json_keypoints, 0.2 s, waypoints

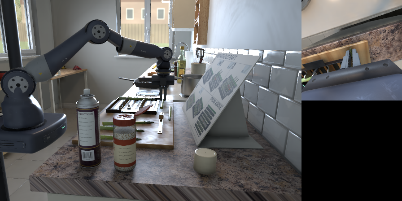R 610 314 27, 1 0 -100, 100 1 1, 8. Base. Camera 653 -812 285, -9 97 -23, 100 10 1
{"arm": {"points": [608.6, 314.9, 147.2, 595.6, 314.2, 27.1, 623.7, 314.6, 27.4]}, "base": [0.0, 0.0, 0.000]}

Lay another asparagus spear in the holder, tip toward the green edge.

{"arm": {"points": [608.6, 313.3, 170.3, 595.2, 312.7, 50.2, 623.1, 312.8, 50.4]}, "base": [-0.2, 0.0, 0.001]}
